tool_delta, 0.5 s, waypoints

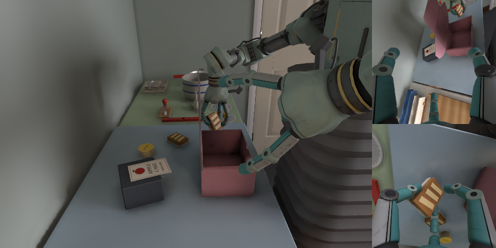R 101 432 892, 2 100 4, -35 4 -94, 53, tips 0 -37 146, 27 16 145, -30 19 146. L 106 187 378, -47 56 68, 87 14 48, 142, tips 0 82 147, 71 -41 147, -71 -41 147. Base. Camera 509, -2 44 90, 100 5 0

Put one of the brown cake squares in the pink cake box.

R550580438502485417484t500505499i498499500m505495499 L501500500500500500500 B500500500
